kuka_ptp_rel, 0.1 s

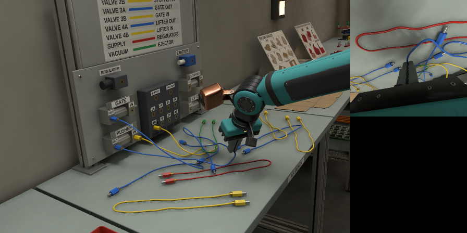R joints -28 -9 119 -20 45 40, 601 229 45, 50 -1 -87, 1 100 0, 3. Camera -236 702 472, 90 -31 -31, -35 -93 -7

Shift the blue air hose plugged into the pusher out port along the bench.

PTP_REL {A1 -0.32, A2 -1.27, A3 0.38, A4 0.95, A5 0.39, A6 -2.32}
GRIP(0.0)
